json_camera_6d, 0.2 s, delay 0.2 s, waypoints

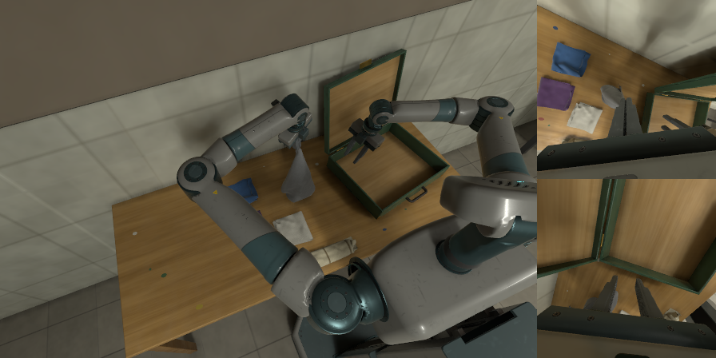R 353 -96 1204, -15 53 84, 65 69 -32, 41. L 106 -128 1074, 12 30 95, 61 -78 16, 2. Base. Camera 1168, -4 -54 -84
{"right": {"position": [0.353, -0.096, 1.204], "rotation": [0.745, -0.497, 0.445, 0.650, 0.690, -0.319], "gripper": 0.041}, "left": {"position": [0.106, -0.128, 1.074], "rotation": [-0.784, -0.555, 0.277, 0.608, -0.777, 0.163], "gripper": 0.002}, "base": [0.000, 0.000, 0.000]}

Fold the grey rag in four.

{"right": {"position": [0.354, -0.096, 1.204], "rotation": [0.745, -0.497, 0.445, 0.650, 0.690, -0.319], "gripper": 0.041}, "left": {"position": [0.111, -0.084, 1.108], "rotation": [-0.785, -0.541, 0.302, 0.602, -0.780, 0.168], "gripper": 0.003}, "base": [0.000, -0.001, 0.000]}
